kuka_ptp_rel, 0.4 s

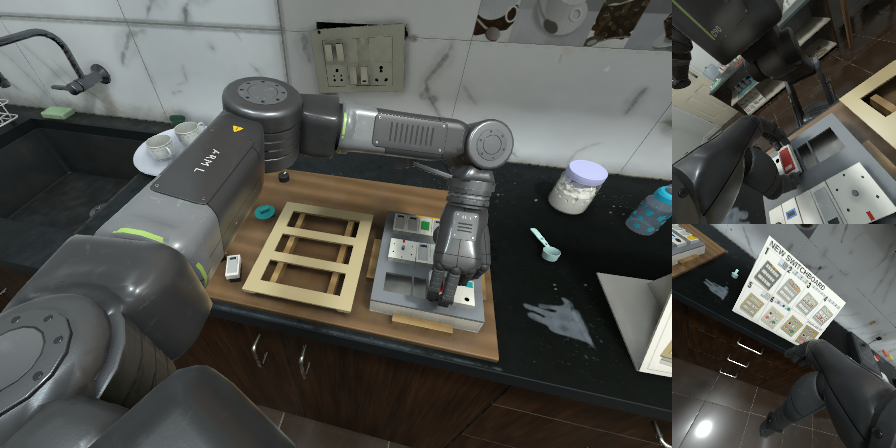R joints -33 69 70 120 91 -90 -1, 308 -465 225, 0 0 -100, 97 24 0, 96, tips 15 -12 123, 21 106 124, 4 106 125, -13 107 122, -28 104 102. L joints 93 29 -100 81 128 -91 -107, 413 113 81, 0 0 -100, 91 41 0, 42, tips 16 -18 124, 23 -75 125, 6 -75 125, -10 -43 56, -22 -41 51. Torso joints 306. Base. Head 38 44. Camera 71 48 538, 54 44 -72, 61 -79 -2

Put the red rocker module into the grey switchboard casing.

L: PTP_REL {A1 -1.05, A2 -0.03, A3 -0.13, A4 -0.33, A5 -0.78, A6 0.53, A7 -0.58}
L: GRIP(27.3)
